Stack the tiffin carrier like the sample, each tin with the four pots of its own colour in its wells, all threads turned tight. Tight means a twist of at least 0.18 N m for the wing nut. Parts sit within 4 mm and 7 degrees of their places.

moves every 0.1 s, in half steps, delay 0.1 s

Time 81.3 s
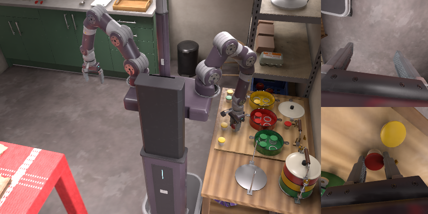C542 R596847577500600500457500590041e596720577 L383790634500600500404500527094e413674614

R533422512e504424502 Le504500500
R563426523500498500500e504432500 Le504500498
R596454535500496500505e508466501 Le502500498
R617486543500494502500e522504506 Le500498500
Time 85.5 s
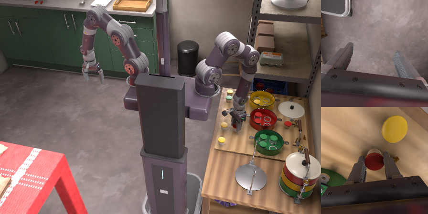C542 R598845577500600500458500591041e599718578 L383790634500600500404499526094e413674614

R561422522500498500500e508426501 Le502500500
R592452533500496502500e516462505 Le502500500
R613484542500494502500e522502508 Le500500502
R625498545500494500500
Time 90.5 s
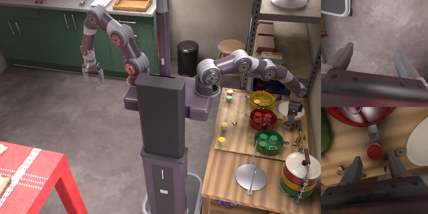C542 R676837578500600500534500594060e623736570 L383790634500600500404499526094e413674614

R498510500
R498532500
R498546502
R500546502
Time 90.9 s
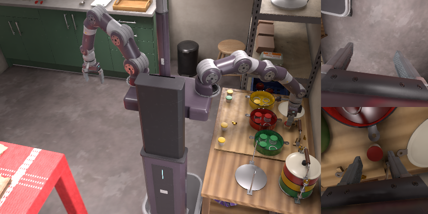C542 R676841578500600500534500594060e623739570 L383790634500600500404500527094e413674614

R500534502
hold
hold
hold
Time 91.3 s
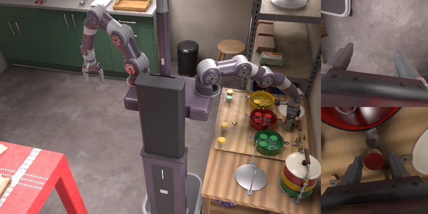C542 R676848579500600500534500594060e622747570 L384790634499600500404499527094e413674614

hold
R500500500500500500477
hold
hold
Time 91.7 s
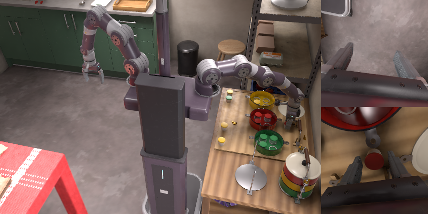C542 R676848579500600500534500594056e622748571 L383790634500600500404499527094e413674614

hold
R498492498
R498468498
R498438500500502500500
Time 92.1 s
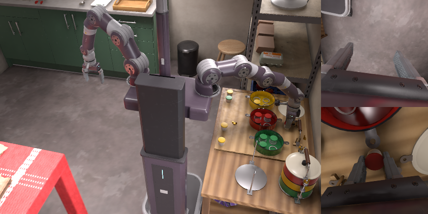C542 R676848579500600500534500594041e622747571 L383790634499600500404499527094e413674614

R486412501500510500500
R468404502500520502500
R442432504500538502500
R419474506500554502500
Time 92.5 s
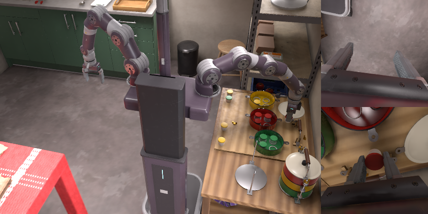C542 R673831579501600500541500591041e622727571 L384790634499600500404499526094e413674614

R407502507500562502500e461458507
R409514507502562502500e465474507 Le502500500
R421516506502556502500
R440512504500544502500
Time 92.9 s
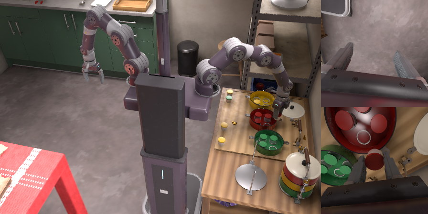C542 R655830581501600500575500566041e614716573 L383790634499600500404499526094e413674614

R466506502500524502500
hold
hold
hold
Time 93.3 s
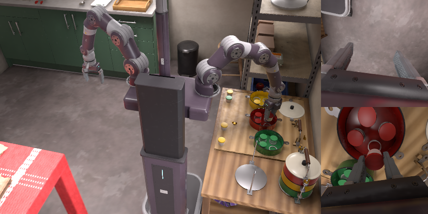C542 R647831582500600500587500549041e612714574 L383790634500600500404500527094e413674614

hold
R500522500
R500546500
R500552500
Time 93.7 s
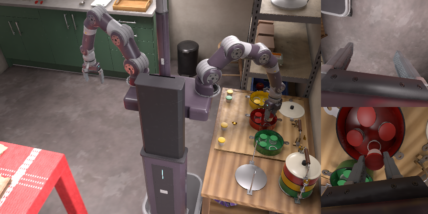C542 R647833582499600500587501549041e613716574 L383790634500600500404500527094e413674614

R500548500
R500544500
R500534500
R500518500
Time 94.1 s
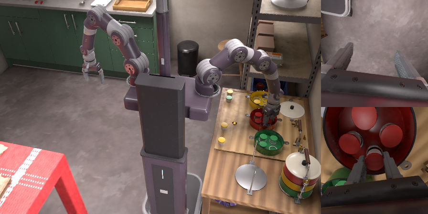C542 R647844582499600500587501549041e614726574 L383790634500600500404500527094e413674614

R498504500500500498500
hold
hold
R500500498500500500510
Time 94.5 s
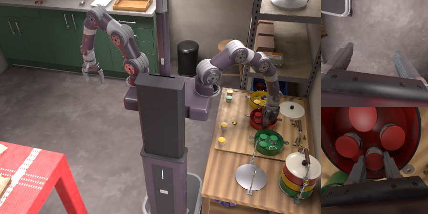C542 R647847582500600500587500549041e615728575 L383790634500600500404500527094e413674614

R500500498500500500508
hold
hold
R500492500
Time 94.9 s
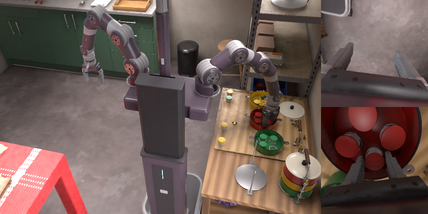C542 R647847582500600500587500549049e615728575 L383790634500600500404499527094e413674614

R500470500
R494448506500500500511
R476444528
R454452557500498500500
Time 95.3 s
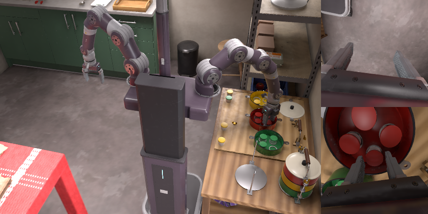C542 R647841582500600500587500549056e614723575 L383790634499600500404499526094e413674614

R436472580
R427494589500498502500
R425504593502496502500
R425506593
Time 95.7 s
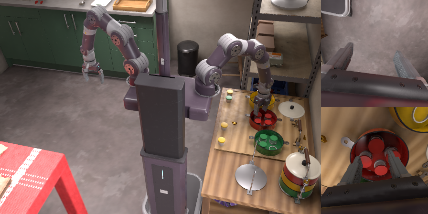C542 R633835600501600499586500550060e604715589 L383790634500600500404499527094e413674614

R425506591502498502500
R423504593502498502500
R425504593502498502500
R425504593502498502500
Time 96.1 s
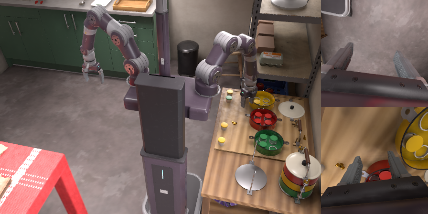C542 R619836618501600499586500552060e597715600 L383790634499600500404499527094e413674614

R425504591502496502500
R432504583
R443504568
R460500547502498500500
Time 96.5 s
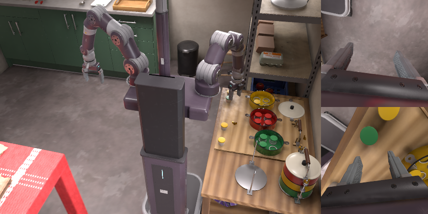C542 R602837639500600499585500553060e584718614 L383791634500600500404500527094e413674614

R478500524
hold
hold
hold
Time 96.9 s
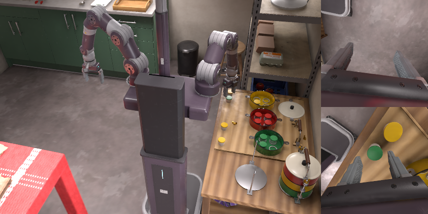C542 R598837644501600499584500554060e582718616 L383791634500600500404500527094e413674614

hold
hold
R502500498
hold
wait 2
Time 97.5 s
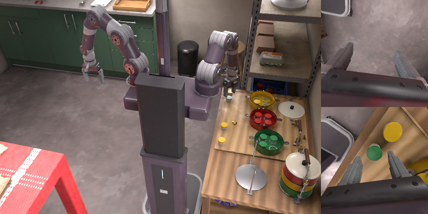C542 R599837644500600500584500554060e582719616 L383791634500600500404500527094e413674614

R502520498
R502542498
R502546498
R502540498
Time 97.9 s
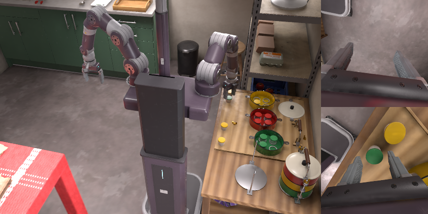C542 R599845644500600499584500554060e583725617 L383791634500600500404500527094e413674614

R502524498
hold
R500498498
hold
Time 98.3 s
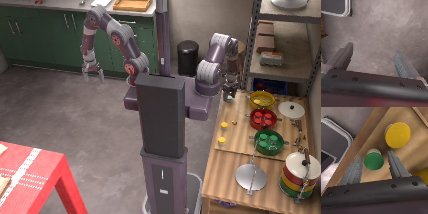C542 R599848644500600500584500554060e583728617 L383790634500600500404500527094e413674614

R500498498500500500477
hold
hold
hold
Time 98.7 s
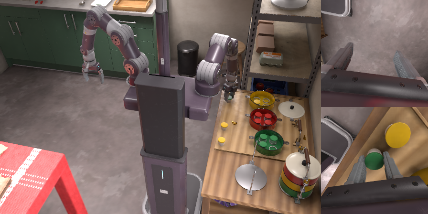C542 R599848644500600500584500554041e583728617 L383791634500600500404500527094e413674614

R500494498
R500466498
R503434492
R515420465
R529424432500502502500e516424451 Le502500500
